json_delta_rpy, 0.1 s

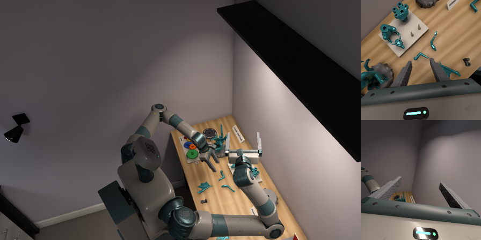R 541 -120 594, 69 71 -10, 72 -69 6, 128. L 536 98 116, 23 -32 -92, -83 -56 -1, 60. Base. Camera -131 -753 1611, 34 63 -69, 81 -57 -12

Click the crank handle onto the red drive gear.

{"left": {"position": {"x": -20.0, "y": -11.9, "z": -2.4}, "rotation": {"roll": 0.3, "pitch": 0.1, "yaw": -3.8}}}
